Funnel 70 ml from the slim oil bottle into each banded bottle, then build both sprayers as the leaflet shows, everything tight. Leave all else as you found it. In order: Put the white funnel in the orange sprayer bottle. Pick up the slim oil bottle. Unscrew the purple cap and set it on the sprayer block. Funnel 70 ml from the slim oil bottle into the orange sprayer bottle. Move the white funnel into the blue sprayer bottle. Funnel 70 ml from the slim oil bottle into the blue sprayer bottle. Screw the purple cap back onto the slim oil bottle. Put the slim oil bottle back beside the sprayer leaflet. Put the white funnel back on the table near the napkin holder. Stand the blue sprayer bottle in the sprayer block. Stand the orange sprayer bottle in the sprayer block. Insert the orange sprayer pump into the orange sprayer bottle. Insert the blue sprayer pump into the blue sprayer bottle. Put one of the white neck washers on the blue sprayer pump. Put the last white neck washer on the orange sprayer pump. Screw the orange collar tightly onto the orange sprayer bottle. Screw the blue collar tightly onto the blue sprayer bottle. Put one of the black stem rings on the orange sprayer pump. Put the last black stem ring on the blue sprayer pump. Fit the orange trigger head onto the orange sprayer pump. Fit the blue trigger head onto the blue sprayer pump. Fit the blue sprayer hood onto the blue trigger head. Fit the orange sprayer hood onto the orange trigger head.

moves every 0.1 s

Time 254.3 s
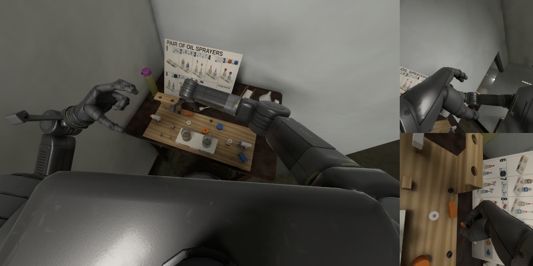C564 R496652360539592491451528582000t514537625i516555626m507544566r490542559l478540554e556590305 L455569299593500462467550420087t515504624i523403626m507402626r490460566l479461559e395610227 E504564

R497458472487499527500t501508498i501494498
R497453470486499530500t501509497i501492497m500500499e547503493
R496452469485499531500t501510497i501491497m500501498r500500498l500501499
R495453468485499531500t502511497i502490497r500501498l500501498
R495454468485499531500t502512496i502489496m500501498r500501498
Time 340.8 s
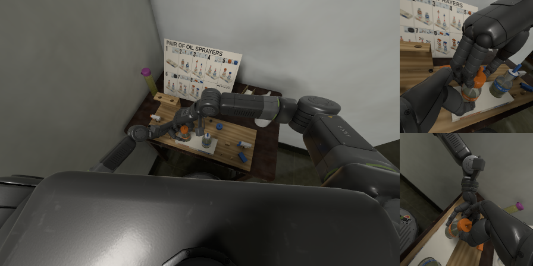C564 R484638321501600500403501524027t515527624i525568625m505568625r490543556l478542551e584583304 L482655322571567476468500405040t514483625i524428626m507428626r490457556l478458551e401616244 E504564

R500500499500550500500t505537484
R500500500500553500500
R499500500501546500500
R499500500501534500500 L501500500
R500500500500525499500
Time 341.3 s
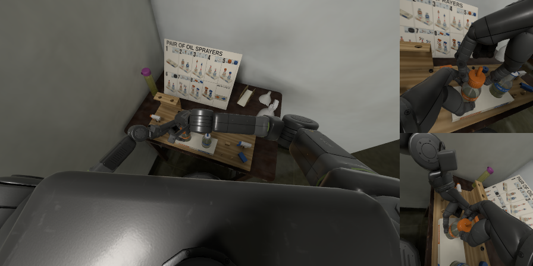C564 R483638321499600500442499582026t514527624i525568625m505569625r490543556l478542551e578597298 L482655322571567476468500405039t514482625i524428626m507428626r490457556l478458551e401616244 E504564

R501500500500523499500
R501500501500522499500
R501500501500523499500
R501500500500523499500t509537484m500481492
R501500500500523499500
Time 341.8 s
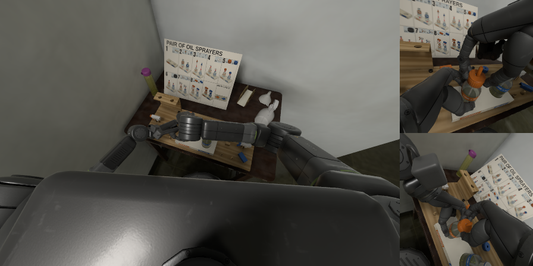C564 R483638321500600500476500597026t510527624i525567625m506569625r490543556l478542551e569603295 L482655322571566476468500405039t514482624i524428626m507428626r490457556l478458551e401616244 E504564

R501500500500523500500t512537484e478507496
R501500500500523500500
R501500501500523499500t514537484i496482494m499480492
R501500501500521499500
R501500500500515500500t517538484
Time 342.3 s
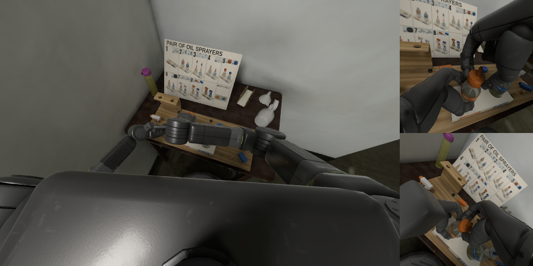C564 R483638321500600500511500599026t507527623i526566625m507570625r490543556l478542551e559607292 L483655322570566475467500406039t512481624i524427626m507427626r490457556l478458551e401616245 E504564

hold
Rt519538483m498479491 Lt508458485i497526492m499525490
hold
Rt520539482i495482493
Rt511521494i497491497m500489496 Lt504477495i497513497m498513496
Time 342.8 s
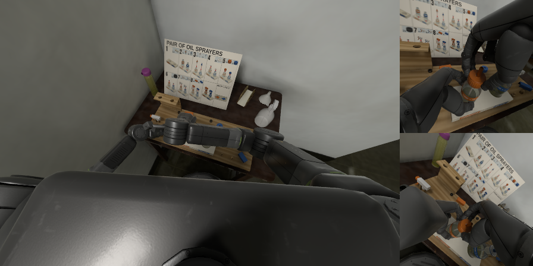C564 R483638321500600501514499599026t509526624i525566625m506569625r490543556l478542551e557608292 L483655322570567475467499406039t512481624i526428626m509427627r490457556l478458551e401616245 E504564

Rt499500500i501500500m501500500 Lt499500500i499500500m499500500
Rt499499500i501500500m501501500 Lt500501500i499499500m499499500
Rt500499500i500501500m500501500 Lt500501500i500498500m500499500
Rt501499500i500502500m500502500 Lt500501500i500498500m500498500
Rt501498500i500503500m500503500 Lt500502500i500498500m500498500
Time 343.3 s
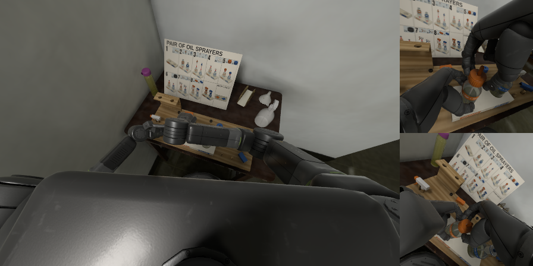C564 R484638321500600500515500599032t507524624i526569625m507573625r490543556l478542551e557608291 L483655322571567476468500405045t512484624i525424626m508424627r490457556l478458551e401616244 E504564

Rt504491500i499509500m500509500r500499502l501498502 Lt501506500i499494499m499493499r500500503l500501503
R501499500t506492500i498509500m499507500r500498506l501498503 Lt502509500i499490499m499490499r500501504
Rt506495500i498505500m499503500r500499505l501498506 Lt502507500m499492499r500502507l501502506
Rt504499501m499498500l500499505 Lt502503500i499496500l500501503
Rt502501501m500497500r500500502l500499503 Lr500500503
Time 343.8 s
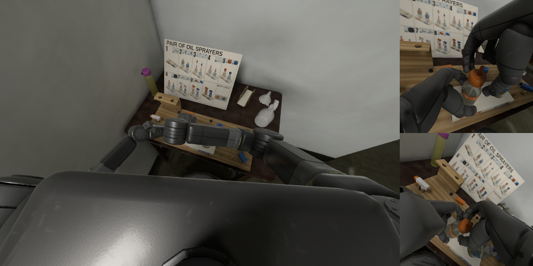C564 R484638321500600500515500599046t513516624i524577625m506579625r490541562l479539556e557608291 L483655322571567476468500405063t514492624i524414626m507414626r490459563l478460556e401616244 E504564

Rr500500502l500500502 Lr500500502l500500502
R501494500t501501500 L497494501r500500502
R501483500r500500502l501500502 L491486504m500501500
R500474500 L485478506r500500502l500500502
R500470500 L483476506r500501501
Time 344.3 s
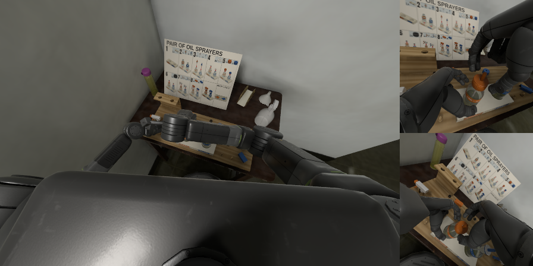C564 R483631321500600500515500599044t515517624i524576625m506577625r490541565l479539559e556606293 L478650324571567476468500405062t515492624i523415626m507415626r490459566l478460559e398614245 E504564

R501477500r500499501 L486481504l501500501
R501487500 L493489502l501501501
Rr500499501e499496504
hold
hold
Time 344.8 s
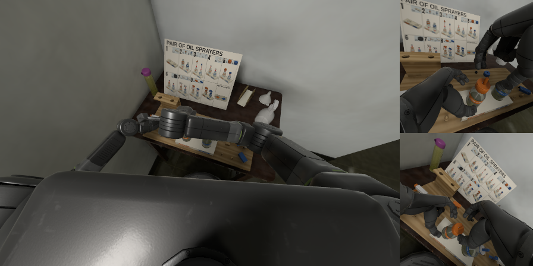C564 R483627321500600500515500599044t515517624i524576625m506577625r490540566l479539560e555604295 L476646324571567476468500405062t515492624i523415626m507415626r490460566l479461560e395612245 E504564

R515497502500499503500 L502487503500500501500t500497500i500501500m500503500
R530495504500498506500 L504472506500500503500t500495500i500504500m500505500
R548493506500496510500 L507455507501500505500
R557492507500495513500e574501483 L513449505502500508500t500497500i500504500
R562491507500495515500e582496474 L527456507504501512500t501492500m500505499r500500499l500500499
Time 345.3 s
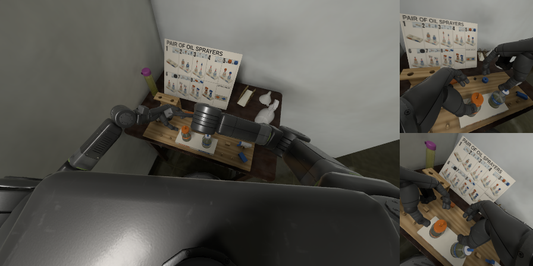C564 R502624323486599500510501600044t515517624i524576625m506577625r490540566l479539560e576605291 L479629327565573478468499405053t515487624i523419626m507420626r490460566l479461560e393609252 E504564

R562490507500495515500e583490466 L542472510506501516500t500499500m500500499r500499500
R562490507500495514500e580483458 L551495512507500519500
R562490507500495514500e578475452 L552514512507499520500r500500501
R562491507500495514500e573467447 L551527511507499520500
R561491507500495515500e566459445 L549532511507500519500
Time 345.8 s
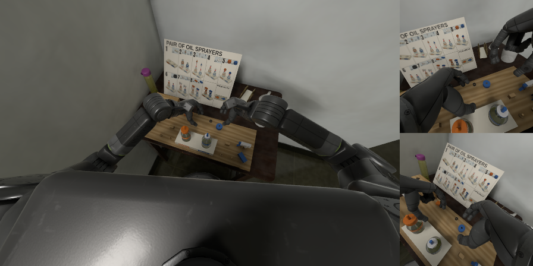C564 R530620327462593498500503600044t515517624i524576625m506577625r490540566l479539560e613596270 L501633333539591486468499405052t515487624i523420626m507420625r490460566l479461559e412617271 E504564

R561491507500495515500 L548534510507500519500l500500501
R561490507501495515500 L547535510507500519500
R559490507501495514500 L546534510507500518500
R555491507500495513500 L543533510507500517500
R548492507500496512500 L537529508506500515500
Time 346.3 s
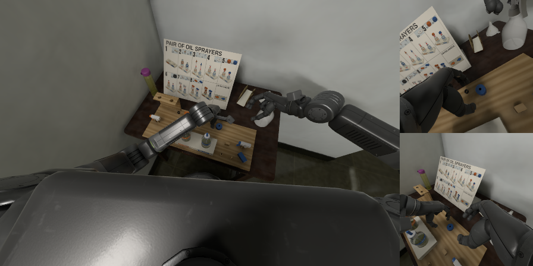C564 R558615330443582494491502600044t515517624i524576625m506577625r490540566l479539560e634572248 L522650338509600497468500405052t515487624i523420626m507420625r490460567l479461560e438620281 E504564

R540493506500497510500 L531524506505500513500
R525495504501498507500 L519515504503500508500
R510497502
R500498500500500501500
L498499500
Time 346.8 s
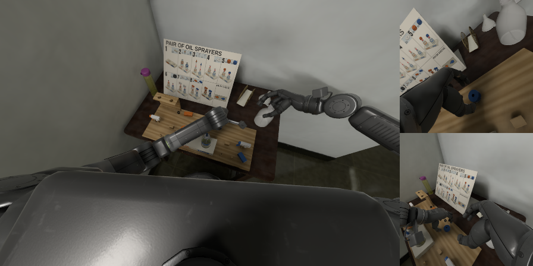C564 R566613331436577493489500599044t515517624i524576625m506577625r490540566l479539560e636565242 L528655340500600500468500405052t515487624i523420626m507420625r490460567l479461560e450619283 E504564

hold
hold
hold
R498500499
L498499500
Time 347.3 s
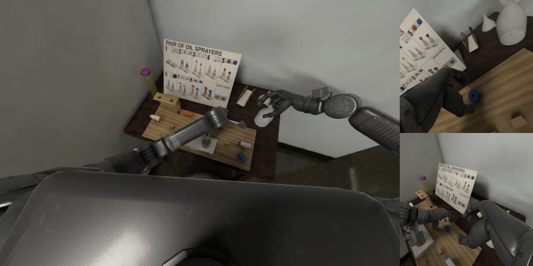C564 R566613331436577493489500599044t515517624i524576625m506577625r490540566l479539560e636565242 L528655340500600500468500405052t515487624i523420626m507420625r490460567l479461560e450619282 E504564

hold
R498499500
hold
hold
L499511499
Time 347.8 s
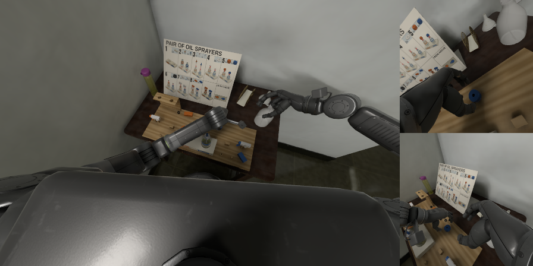C564 R566613331436577493489500599044t515517624i524576625m506577625r490540566l479539560e636565242 L528655340500600500468500405052t515487624i523420626m507420625r490460567l479461560e449619282 E504564

L498522499500499500500
L498525498
L499519499
L499511500
L499504500
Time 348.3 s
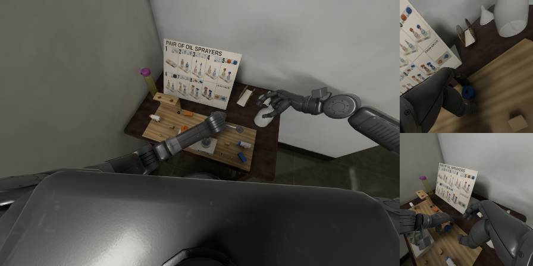C564 R566613331436577493489500599044t515517624i524576625m506577625r490540566l479539560e636565242 L528665340500600500469500405052t515487624i523420626m507420625r490460567l479461560e450621280 E504564

hold
hold
Lt500494500i500506499m500505500
Lt500489500i500512499m500511500
Lt500488500i500511500m500512500
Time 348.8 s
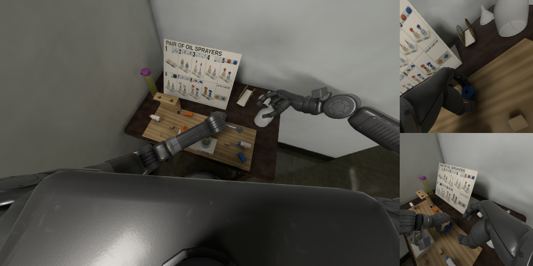C564 R566613331436577493489500599044t515517624i524576625m506577625r490540566l479539560e636565242 L528665340500600500469500405037t515480624i523428625m507427625r490460567l479461560e449621280 E504564

Lt501492499i500503500m500503500r500500499l500500499
Lt500501500i500500501m500501500
Lt501490498i500506499m499505499
Lt502477493i499514496m499513496r500500497l501499498
Lt504463485i498519494m499518493l501499497
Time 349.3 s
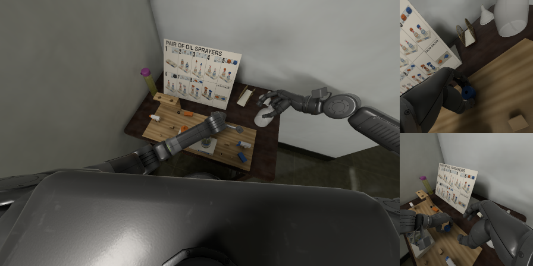C564 R566613331436577493489500599044t515517624i524576625m506577625r490540566l479539560e636565242 L528665340500600500469500405028t515475624i524432625m506431625r490460564l479461558e449621280 E504564

Lt503468488i498516495m500515494r500500497
Lt502471490i498515496m500515495r500500497l500500498
L499494500t502475492i498514496m500513495r500500497l500500498
L499484500t501480494i498511497m500511497r500500497l500500498
L499475500t501485496i498508498m500508497r500500497l501499498e500496508
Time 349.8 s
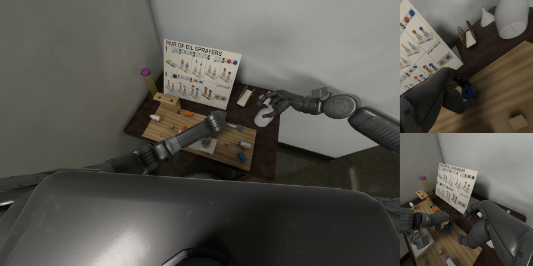C564 R566613331436577493489500599044t515517624i524576625m506577625r490540566l479539560e636565242 L528661340500600500469500405028t515474624i524432625m506431625r490460560l479460554e449621280 E504564

L499472500t501490498i498506499m500506499l500499498e500495509
L499478500t500493498i499504499m500504498r500499498l500499498
L499488500t500493499m500504499l500499498
L500496500t500493499i500504499
Lt501488498i499505499m500505499r499499499
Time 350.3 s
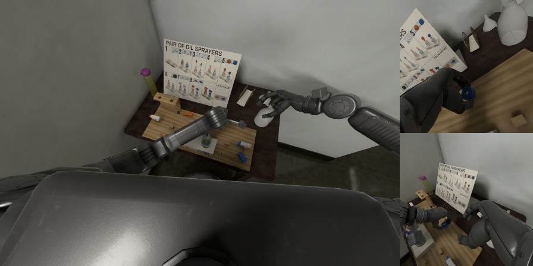C564 R566613331436577493489500599044t515517624i524576625m506577625r490540566l479539560e636565242 L528654340500600500469500405029t515476624i524432625m506431625r491459558l479459552e449619283 E504564

Lt501484496i499507499m500507498
R497500499t500497500i500503500m500503500 L499497499r499499499
R492506492500504500500t500491500i500508500m500508500 L496488495500499500500t501487497i499506499r500499499
R486513483500507501500t500489500i500510500m500510500 L493477491500497500500t501490497m500506498
R482517477501509502500 L490469487500496500500t500491498i499505498m500505498r500499499
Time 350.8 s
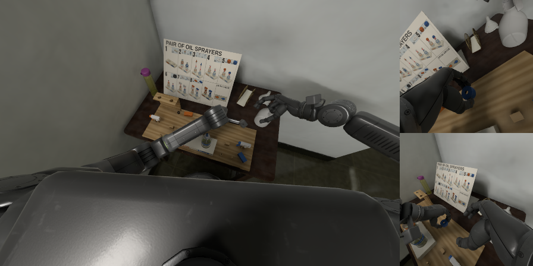C564 R563617327435576497495500600061t515509624i524585625m506585625r490540566l479539560e637564241 L526649337500600500471500404029t515475624i524432626m506431625r490458556l479458551e449620282 E504564

R479518475501510502500i500504500 L489467485499496500500t500492499i499504499
R478518475500510502500e498511487 L489468485499496501500t501490498i499505499
R477519474500510502500e495523482 L487469483499496501500t501485496i499507498m500507498
R478521474500511502500e492532477 L485470479499495501500m500506498
R477522473501512503500e487540471 L482471475499493501500t501487497i499506498
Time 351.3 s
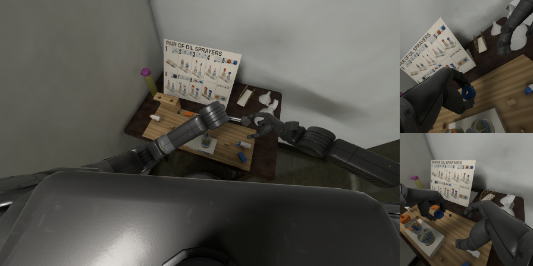C564 R553627315433574509512499599066t515506624i524587625m506587625r490540566l479539560e635571233 L520634329499600499479499402028t515475624i524432625m506431625r490457556l479458551e448620282 E504564

R473525469501514503500e476553459 L477472468499491501500t501486497
R470528465501516503500e462561446 L474474463499490501500t501484496i499508499m500508498
R467530464501517503500e447563436 L476483464499491501500t501483495i499508498m500508497e504510477
R465530468501517502500 L480493471499493501500e517518455
R458528481501516502500 L487499483499495501500t501485496e519516458
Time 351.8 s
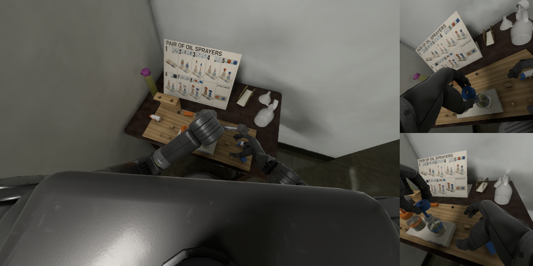C564 R538641300434570528539499592066t515506624i524587625m506587625r490540566l479539560e615599208 L510625313499600498493498400028t515475624i524432625m506431625r490457556l479458551e450625272 E504564

R453524498501515502500 Lm500507498e512507477
R450519515500513503500
R452514526500511502500 Lt501483495m500508497
R458516527500507501500
R466519522e458520515
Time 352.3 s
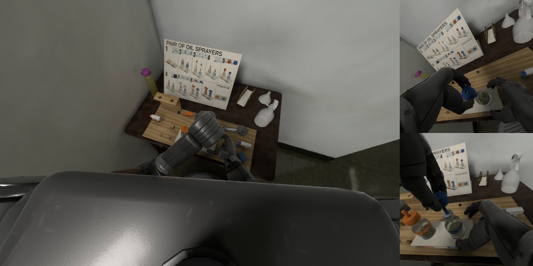C564 R516650308438567541555500584066t515506624i524587625m506587625r490540566l479539560e577620201 L510625313498600498494498400028t515475624i524432625m506431625r490457556l479458551e453626266 E504564

R477519515e476512513
R485514510e485507509 Lt501481495i498509498m500509497
R492508506e491503504 Lm500510497
Re497501502
hold
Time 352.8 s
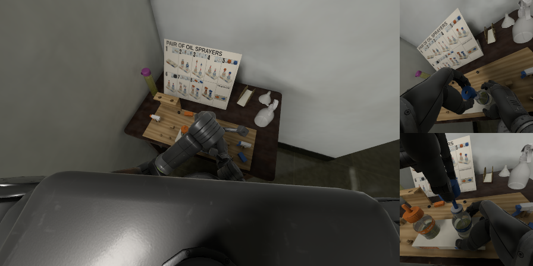C564 R510655312438567541555500584066t515506624i524587625m506587625r490540566l479539560e569624206 L510625313498600498494498400028t515475624i524432625m507431625r490457556l479458551e453626267 E504564

hold
Rt500505500i500495500m500495500 Lt501482496m500509497
hold
Rt500505500i500495500m500495500 Lt501483496i499508498
Rt500504500i500495500m500495500 Lt501485496m500508497
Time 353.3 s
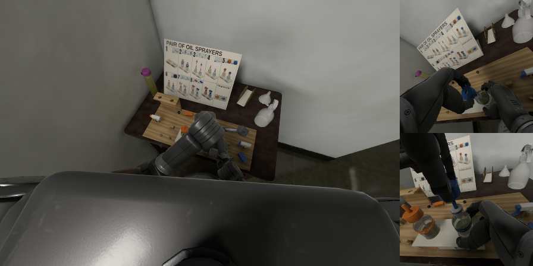C564 R511655312438567541555500584056t515511624i524582625m506582625r490540566l479539560e570624206 L510625313498600498494498400028t515475624i524432625m507431625r490457556l479458551e453626267 E504564

Rt500504500i500495500m500495500 Lt501487497i499507499m500507498
Rt500504500i500495500m500495500 Lt501488497i499506499m500506498
Rt500504500i500495500m500495500 Lt500489497i499505499
Rt500504500i500495500m500495500 Lt500490498
Rt500504500i500495500m500495500 Lt500491498m500505499
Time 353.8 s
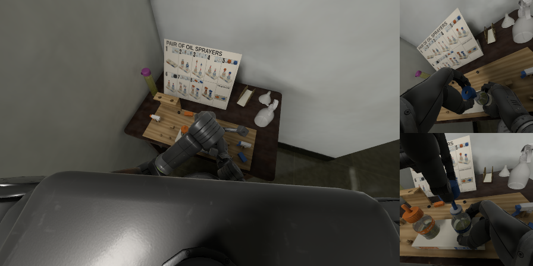C564 R511655312438567541555500584044t515516625i524575625m506575626r490540566l479539560e570624206 L510625313498600498494498400029t515476624i524432625m507431625r490457556l479458551e453626267 E504564

Rt500506499m500497499 Lt501489498
Rt502522496i499489498m500489497r500501498l500501498 Lt501488497m500506498
Rt503536489i498482495m499482493r500500497l500500497
Rt504540486i498479494m499480493l501500497
Rt504540486m499480493r500500497l501500497
